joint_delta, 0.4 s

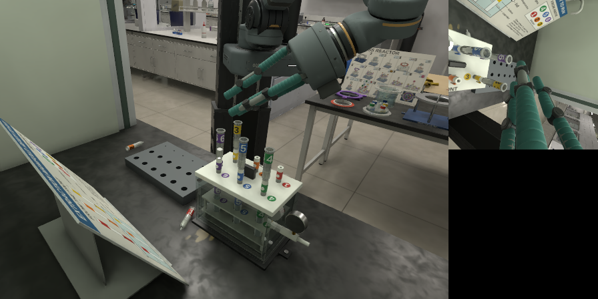R joints 9 -18 47 86 -76 100 -19, 556 -178 305, -27 -75 -60, 42 -65 63, 34. Torso joints 866. Camera 1062 -300 485, -86 17 -48, 17 98 5

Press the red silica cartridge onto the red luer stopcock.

R606516385551641330384500
